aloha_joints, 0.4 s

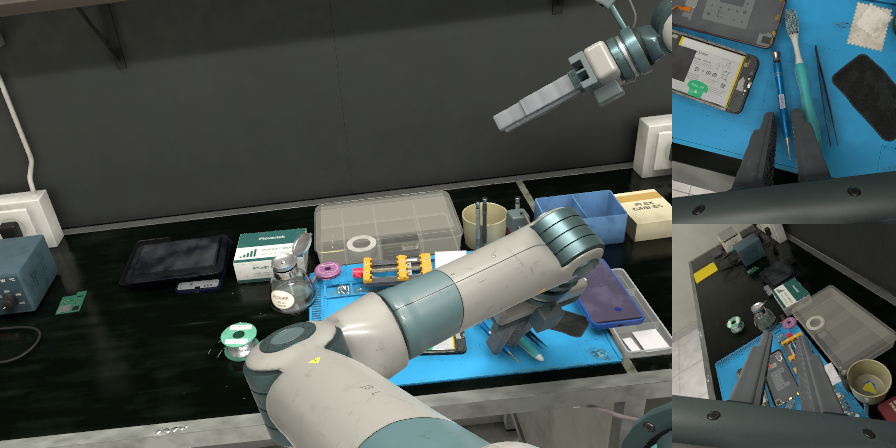R joints -11 70 33 127 89 -58 -152, 542 -420 289, 74 45 -50, 23 -86 -45, 26. L joints 67 -13 -94 100 -138 94 87, 448 -259 20, 39 -18 -90, -41 -91 0, 18. Torso joints 664. Camera 71 391 690, 63 -58 -51, -72 -68 -12
[1.167, -0.224, -1.639, 1.752, -2.407, 1.639, 1.510, 0.14, -0.197, 1.221, 0.572, 2.223, 1.551, -1.014, -2.652, 0.21, 0.664]

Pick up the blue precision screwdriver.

[1.168, -0.224, -1.638, 1.751, -2.405, 1.640, 1.509, 0.00, -0.197, 1.220, 0.573, 2.223, 1.551, -1.015, -2.653, 0.21, 0.664]
